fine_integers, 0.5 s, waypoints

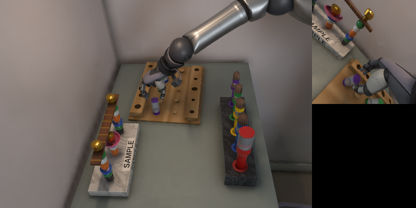R 669 -166 88, 0 0 -100, 100 -3 0, 37, tips 13 14 104, 20 64 106, 5 64 106, -8 34 56. Base. Camera 475 486 687, 21 -70 -68, -98 -19 -10
66852,-16637,8772,22565,21824,-55,3684,1262,1447,10435,1968,6370,10571,489,6412,10562,-822,3382,5604,0,0,0

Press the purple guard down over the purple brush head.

66879,-16647,6707,22574,21787,-35,2114,1268,2208,10442,1970,5397,10575,487,5444,10568,-820,3381,5628,25,3,1
